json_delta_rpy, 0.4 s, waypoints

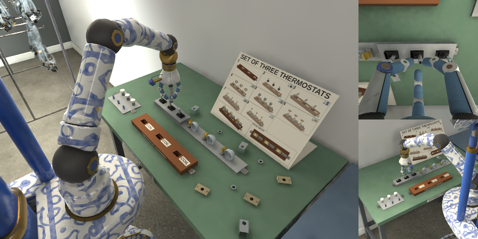R 485 325 935, 0 1 -100, 34 94 1, 21, tips 0 -18 147, 16 9 146, -16 9 146. Base. Camera 124 -490 1559, 34 68 -65, 89 -46 -2

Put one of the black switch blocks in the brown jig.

{"arm": {"position": {"x": -0.9, "y": 3.0, "z": -6.9}, "rotation": {"roll": 0.1, "pitch": -0.1, "yaw": 0.0}, "grip": 0.14, "thumb": {"thumb_x": 0.0, "thumb_y": 1.4, "thumb_z": 0.0}, "index": {"index_x": -0.8, "index_y": -0.3, "index_z": 0.1}, "middle": {"middle_x": 0.8, "middle_y": -0.3, "middle_z": 0.1}}, "base": {"forward": 0.0, "left": -0.1, "turn_left": 0.0}}
